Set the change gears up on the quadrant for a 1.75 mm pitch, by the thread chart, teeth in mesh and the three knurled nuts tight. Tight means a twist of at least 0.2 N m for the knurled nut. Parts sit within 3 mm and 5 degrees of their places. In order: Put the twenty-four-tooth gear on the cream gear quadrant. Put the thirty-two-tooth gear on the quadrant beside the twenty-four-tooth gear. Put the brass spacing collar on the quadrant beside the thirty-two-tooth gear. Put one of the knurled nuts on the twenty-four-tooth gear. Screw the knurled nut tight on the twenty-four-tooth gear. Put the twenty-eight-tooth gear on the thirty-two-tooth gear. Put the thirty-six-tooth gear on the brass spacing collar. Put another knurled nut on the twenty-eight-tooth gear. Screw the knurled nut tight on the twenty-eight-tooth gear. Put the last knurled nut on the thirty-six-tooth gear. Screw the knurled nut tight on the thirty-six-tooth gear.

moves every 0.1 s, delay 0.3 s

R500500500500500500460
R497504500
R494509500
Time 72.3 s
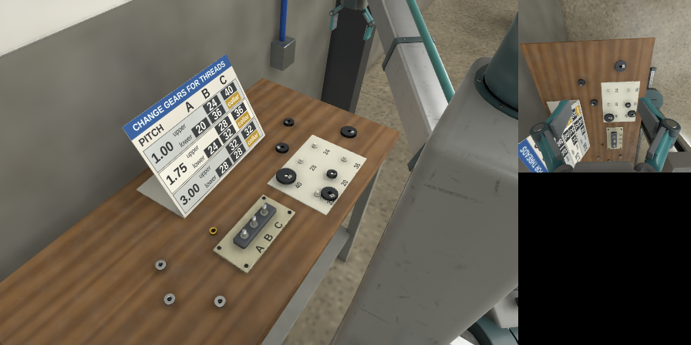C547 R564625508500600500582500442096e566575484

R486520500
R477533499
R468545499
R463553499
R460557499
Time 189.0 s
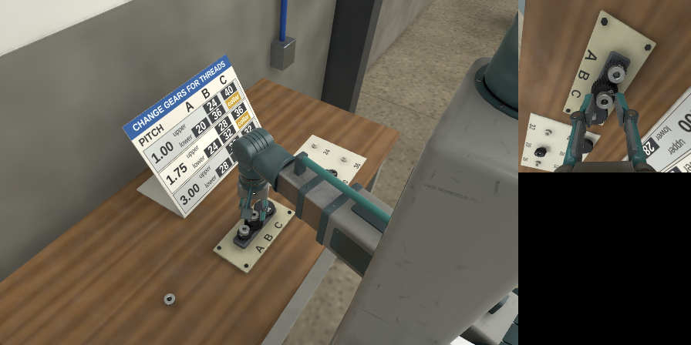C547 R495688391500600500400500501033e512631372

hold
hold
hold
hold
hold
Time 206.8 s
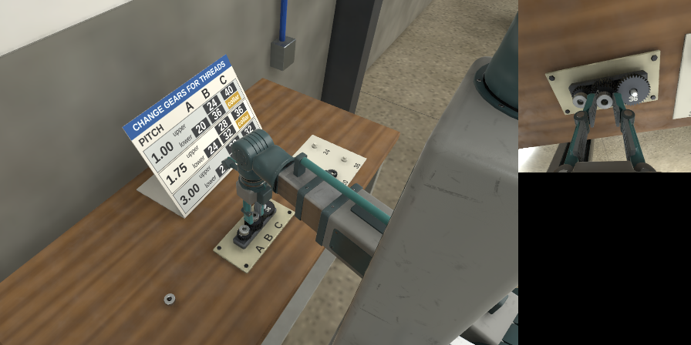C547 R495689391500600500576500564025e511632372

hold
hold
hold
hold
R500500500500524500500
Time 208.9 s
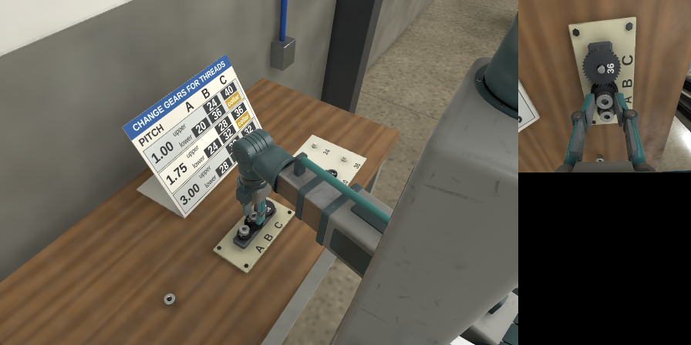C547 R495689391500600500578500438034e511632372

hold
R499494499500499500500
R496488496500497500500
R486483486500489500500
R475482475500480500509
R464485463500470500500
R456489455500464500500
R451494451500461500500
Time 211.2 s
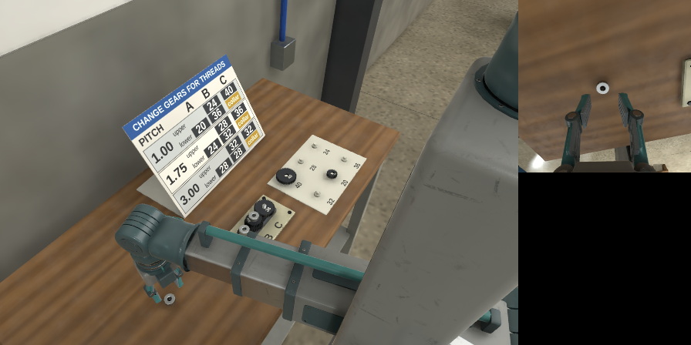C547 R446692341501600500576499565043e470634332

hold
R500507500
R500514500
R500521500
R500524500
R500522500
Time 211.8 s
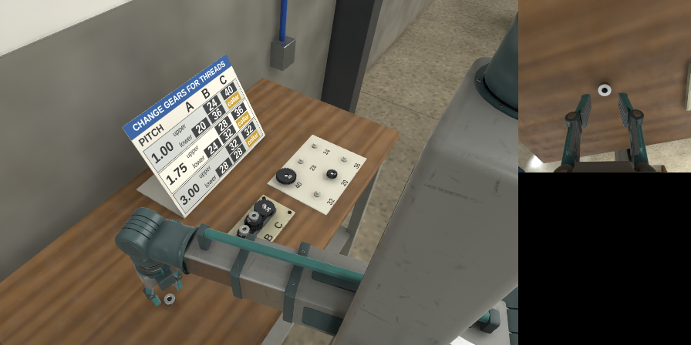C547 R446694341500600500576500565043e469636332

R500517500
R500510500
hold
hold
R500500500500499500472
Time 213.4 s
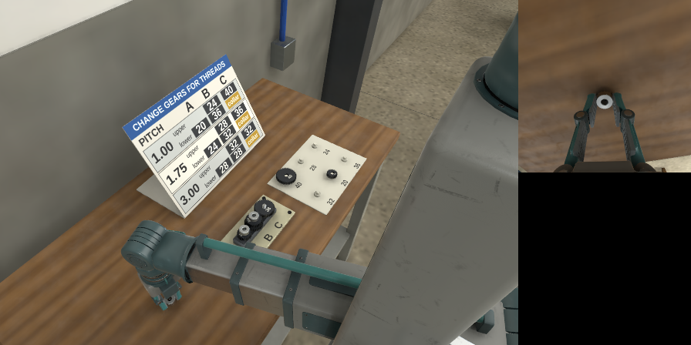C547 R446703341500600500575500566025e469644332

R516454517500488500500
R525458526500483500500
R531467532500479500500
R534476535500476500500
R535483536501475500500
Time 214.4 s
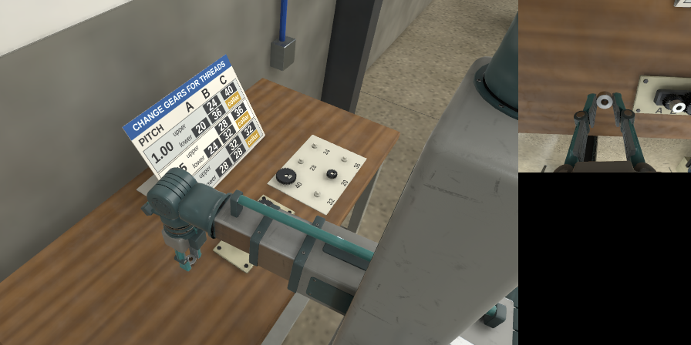C547 R461682356500600500547500588025e483626345

R535499536500476499500
R535500537501476500500
R536500537501475500500
R536500537501475500500
R536500537501475500500
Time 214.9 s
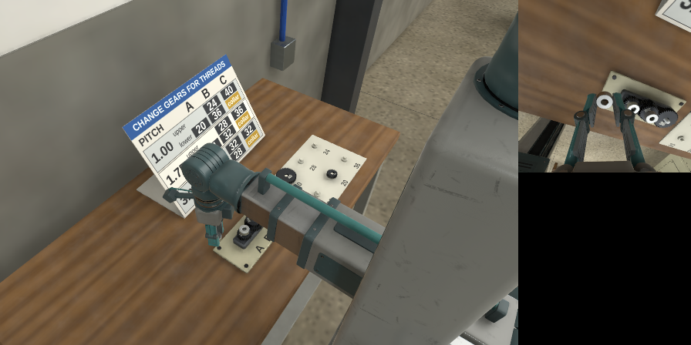C547 R474681371500600499515500599025e494625356

R535500537500475500500
R535500536500475500500
R534501536500475499500
R533504534501477499500
R530507531501479499500
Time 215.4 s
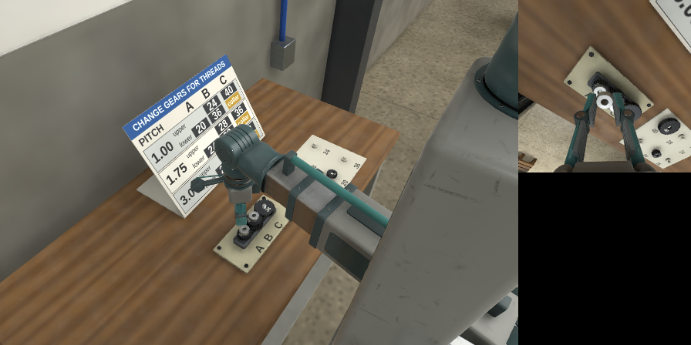C547 R488681386499600500482500598025e506625368

R522510523501485500500
R514510515501490500500
R507507508
R503504503
R501502501500499500500
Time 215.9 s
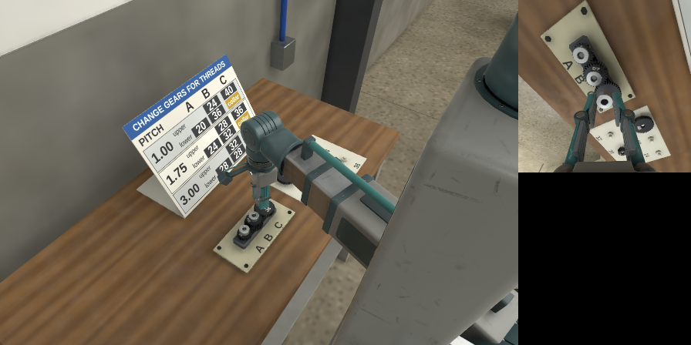C547 R500682399500600500453500588025e515626379

hold
R500500500
hold
hold
R500502500
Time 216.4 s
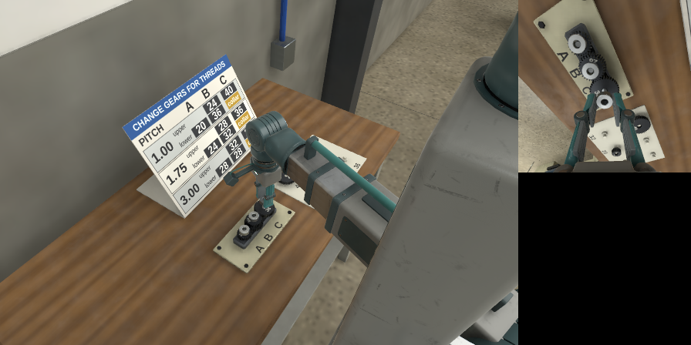C547 R502684401500600500449499586025e517628380

R500504500
R500505500
R500505500
R500505500
R500506500
R500506500
R500506500
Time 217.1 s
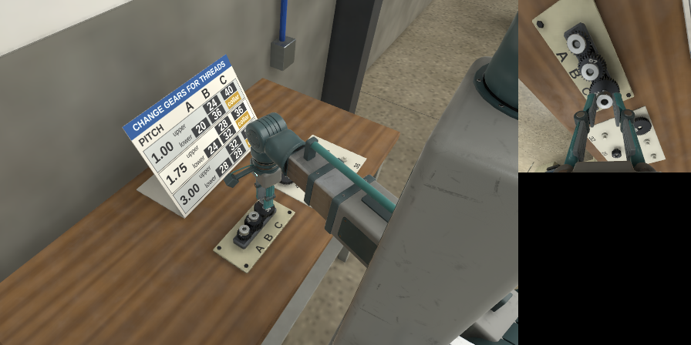C547 R502686401500600500449500586025e517629380

hold
R500500500
hold
hold
hold
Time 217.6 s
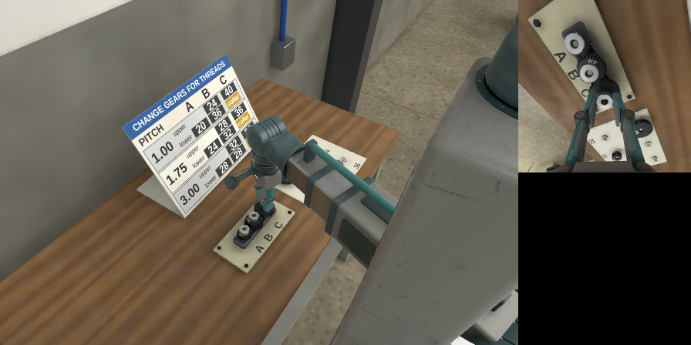C547 R502688401500600500449500586025e517631380

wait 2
R500500500500504500500
R500500500500522500500
R500500500500544500500
R500500500500561500500
R500500500500569500500
R500500500500572500500
R500500500500573500500
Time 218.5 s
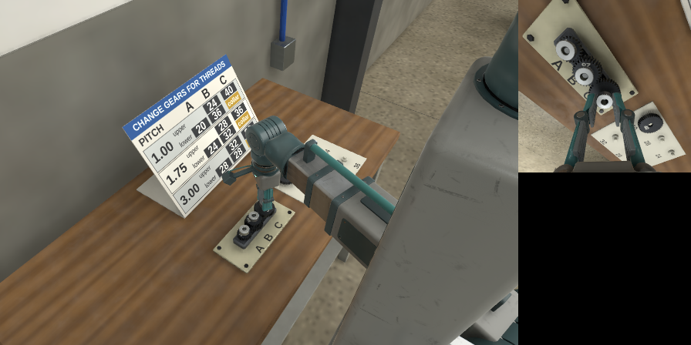C547 R502688401500600500474500596025e517631380

R500500500500574500500
R500500500500574500500
R500500500500574500500
R500500500500574500500
R500500500500574500500
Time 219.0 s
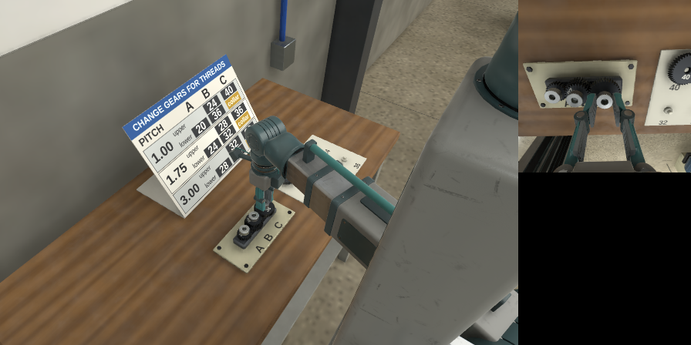C547 R502688400500600500565499576025e517631380

R500500500500574501500
R500501500500574501500
R500501500500573501500
R500500500500573500500
R500500500500574500500
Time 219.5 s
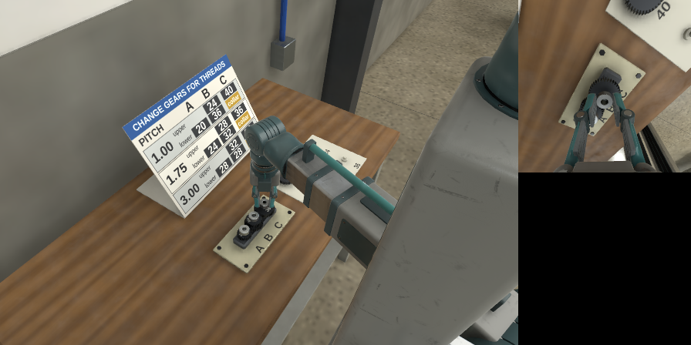C547 R502688400500600500599500487025e517631380

R500500500500574500500
R500500500500574500500
R500501500500574500500
R500500500500574500500
R500500500500574500500
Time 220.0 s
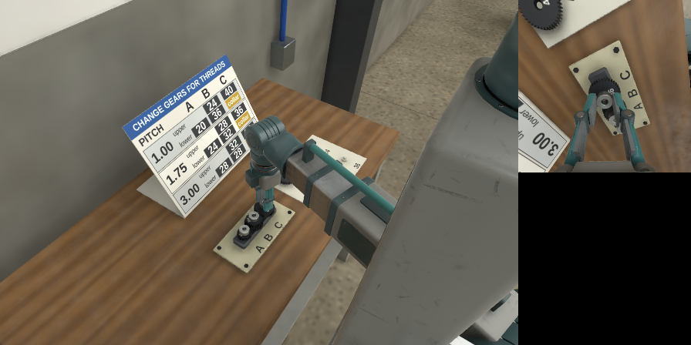C547 R502688400500600500543500410025e516631381

R500500500500570500500
R500500500500552500500
hold
hold
hold
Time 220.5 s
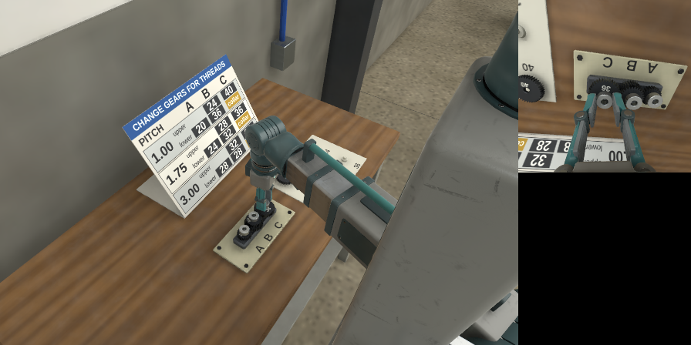C547 R502688401500600500449500414025e517631381

hold
hold
R500500500500500500515
R500500500500500500508
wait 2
R500500500500496500500
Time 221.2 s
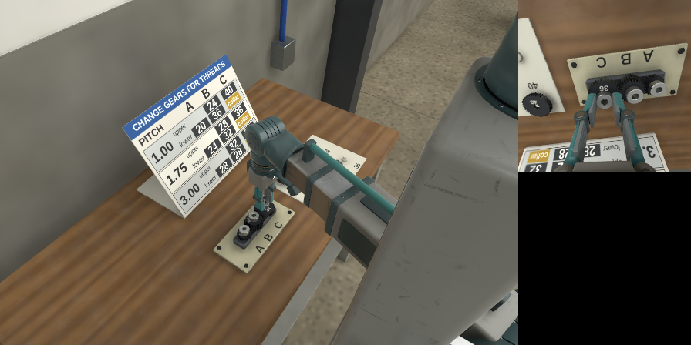C547 R502688401500600500435500424025e517631381

R500500500500476500500
R500500500500452500500
R500500500500433500500
R500500500500423500500
R500500500500420500500
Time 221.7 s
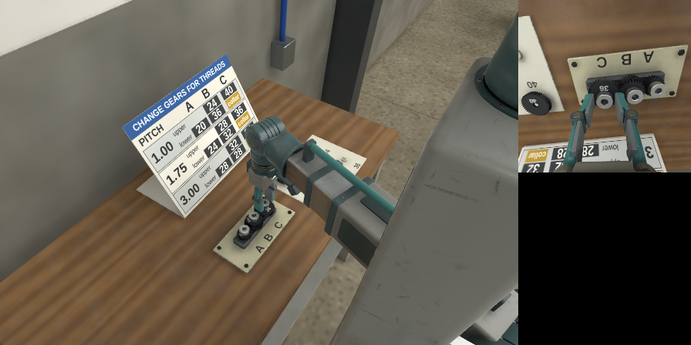C547 R502688401500600500440500420033e517631381

R500500500500419500500
R500500500500419500500
R500500500500418500500
R500500500500418500500
R500500500500418500500
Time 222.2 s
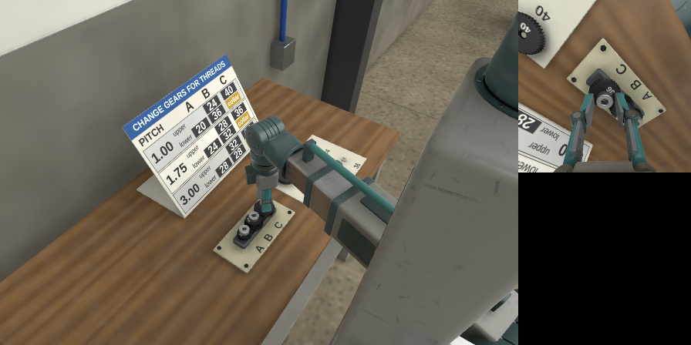C547 R502688401500600500532500405033e516631381

R500500500500419500500
R500500500500419500500
R500500500500419500500
R500500500500418500500
R500500500500418500500
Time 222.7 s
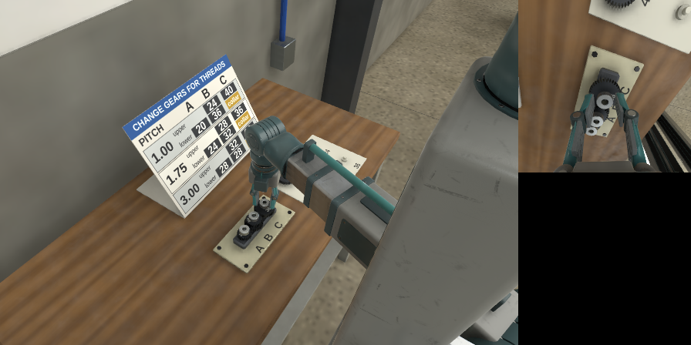C547 R502688401500600500597500475033e517631381

R500500500500418500500
R500500500500418500500
R500500500500419500500
R500500500500419500500
R500500500500419500500
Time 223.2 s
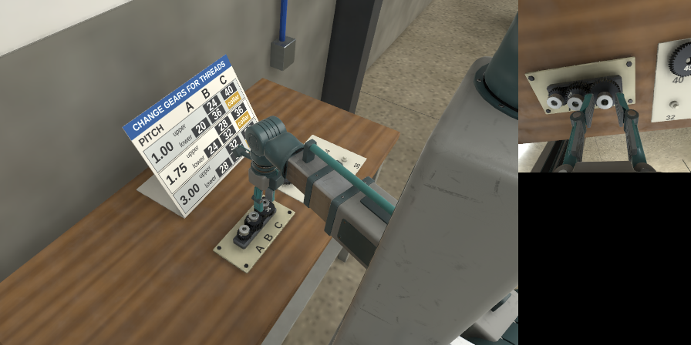C547 R502688401500600500557500582033e517631381

R500500500501418500500
R500500500501418500500
R500500500501418500500
R500500500500418500500
R500500500500419500500
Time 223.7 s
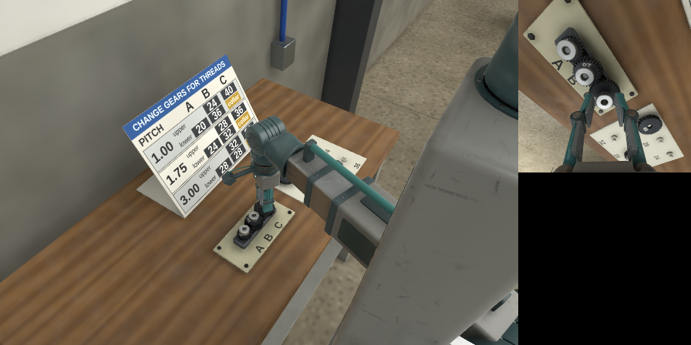C547 R502688401500600500453500588033e517631381

R500500500500422500500
R500500500500436500500
R500500500500454500482
R500500500500474500500
hold
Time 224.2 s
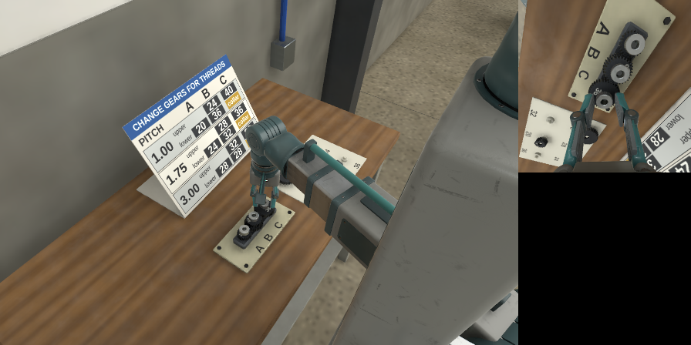C547 R502688401500600500400500499033e517631381

hold
hold
hold
hold
hold
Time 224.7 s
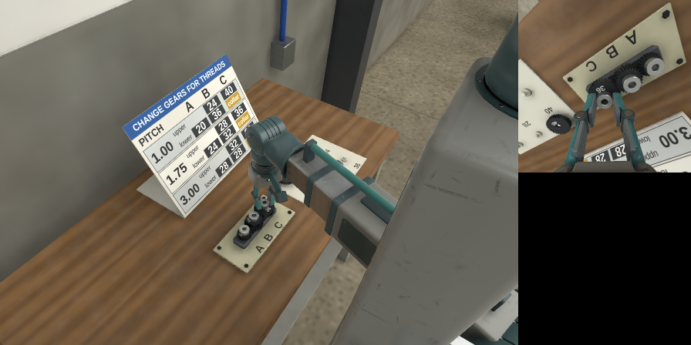C547 R502688401500600500409500459025e517631381

R500501500500523500500
R500501500500546500500
R500501500500566500500
R500501500500574500500
R500501500500576500500
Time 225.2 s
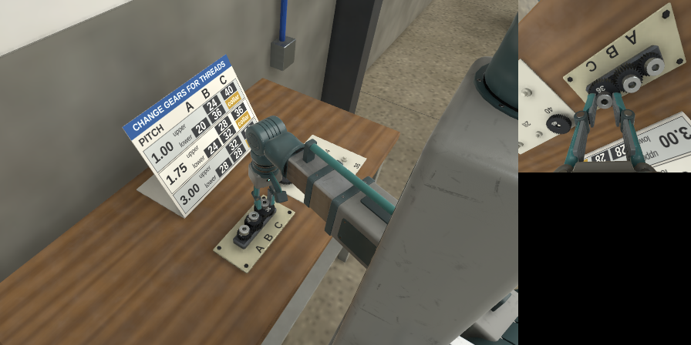C547 R502688401500600500407500462025e517631381

R500501500500577500500
R500501500500577500500
R500501500500577500500
R500501500500577500500
R500501500500578500500
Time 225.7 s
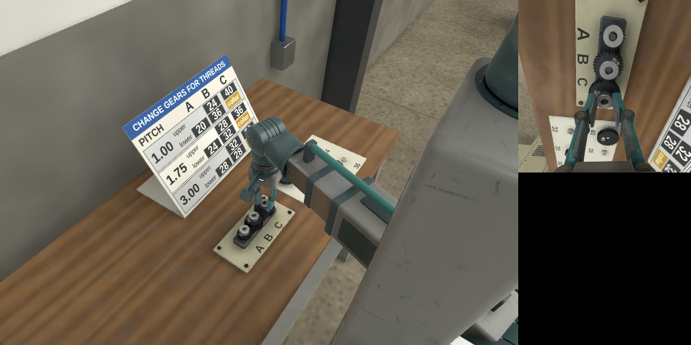C547 R502688401500600500415500553025e517631380

R500501500500578500500
R500501500500578500500
R500501500500577500500
R500501500500577500500
R500501500500577501500
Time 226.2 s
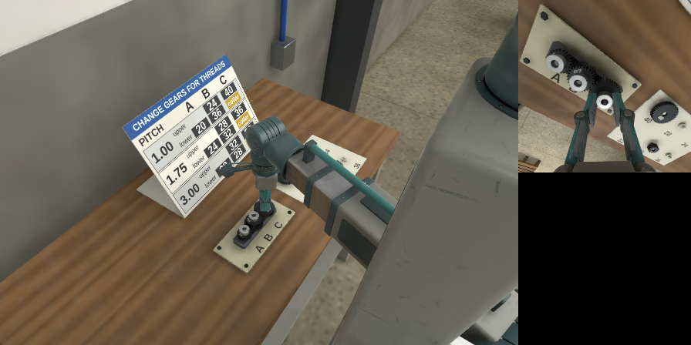C547 R502688400500600500503500600025e517631380

R500501500500578501500
R500501500500578501500
R500501500500578500500
R500501500499577500500
R500501500499577500500
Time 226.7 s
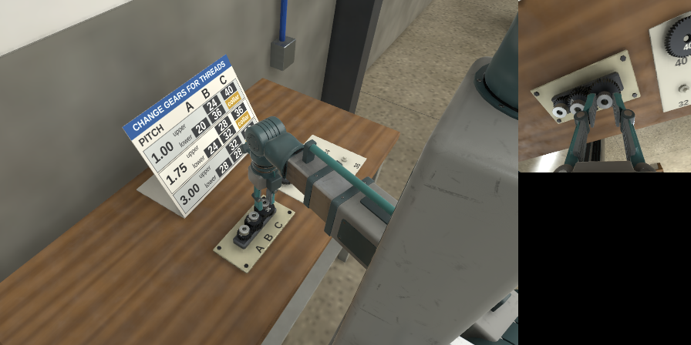C547 R502688400500600500588500548025e517631380

R500501500500577500500
R500501500500577500500
R500501500500578500500
R500501500500578500500
R500501500500578500500
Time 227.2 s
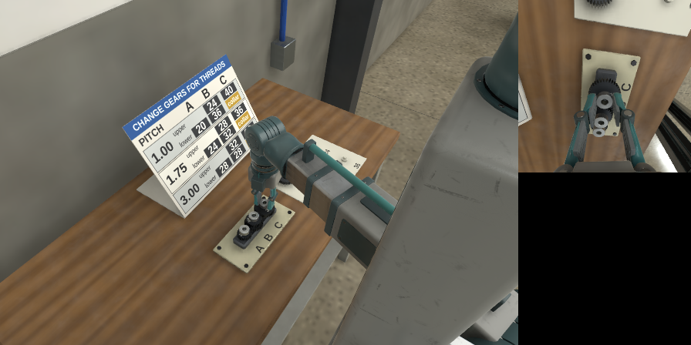C547 R502688400500600500586499448025e516631381

R500501500500577500500
R500501500500577500500
R500501500500573500500
R500501500500554500500
R500501500500532500500
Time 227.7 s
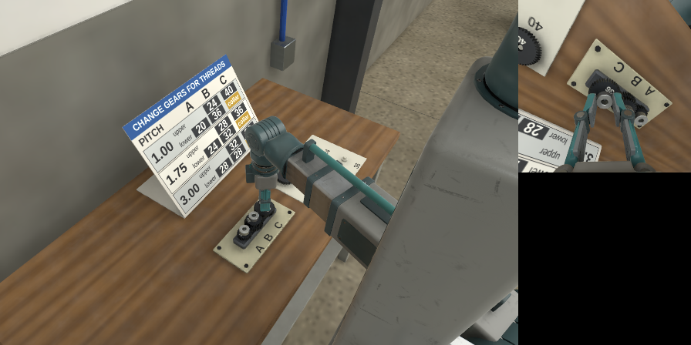C547 R502688401500600500498500400025e517631381

hold
hold
hold
hold
R500500500500500500514
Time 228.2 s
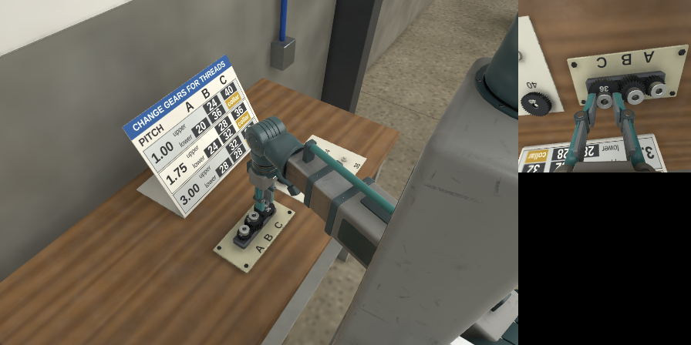C547 R502688401500600500436500423025e517631381

R500500500500500500508
hold
hold
R500500500500495500500
R500500500500475500500
R500500500500451500500
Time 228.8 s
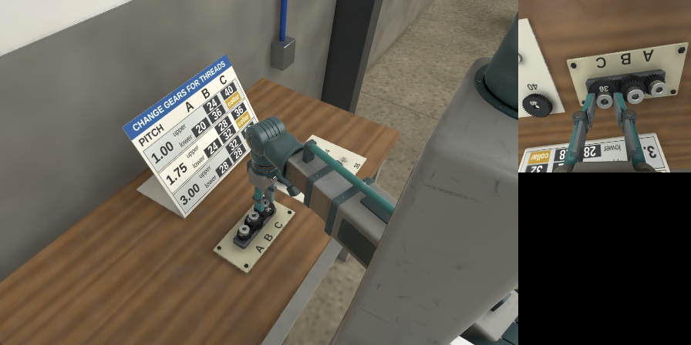C547 R502688401500600500434500424033e517631381

R500500500500432500500
R500500500500423500500
R500500500500420500500
R500500500500419500500
R500500500500419500500
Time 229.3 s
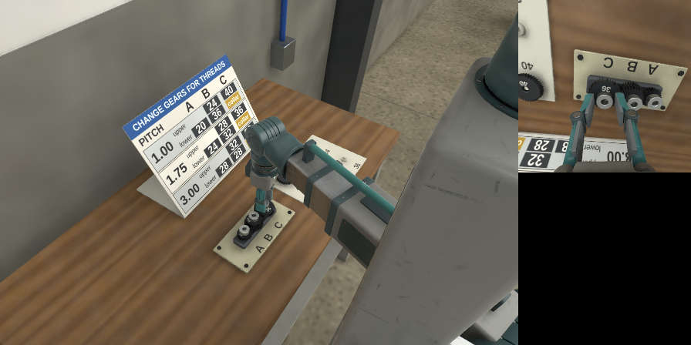C547 R502688401500600500469500405033e517631381

R500500500500419500500
R500500500500418500500
R500500500500418500500
R500500500500418500500
R500500500500419500500
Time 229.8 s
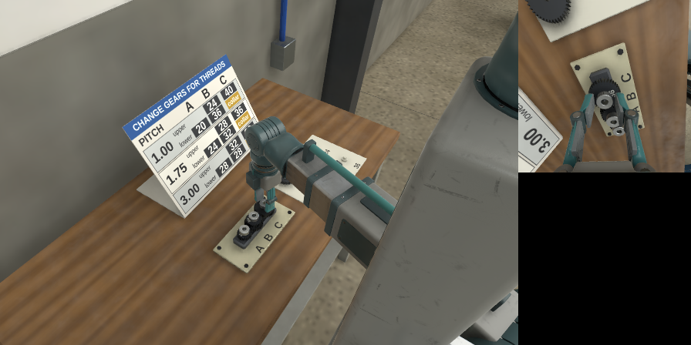C547 R502688401500600500569500428033e517631381

R500500500500419500500
R500500500500418500500
R500501500500418500500
R500501500500418500500
R500500500500419500500
